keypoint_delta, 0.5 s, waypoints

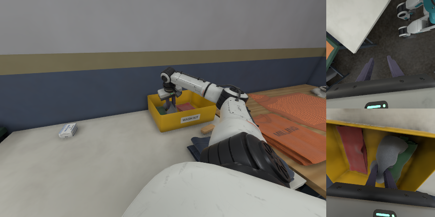R 53 375 703, 10 91 40, -93 23 -29, 22. L -398 239 -258, -10 98 15, 91 15 -40, 51. Base. Head -66 29. Camera 460, 0 48 88, 100 0 0

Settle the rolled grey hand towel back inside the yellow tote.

R507506503496502498504500501 L500500499 B500500500
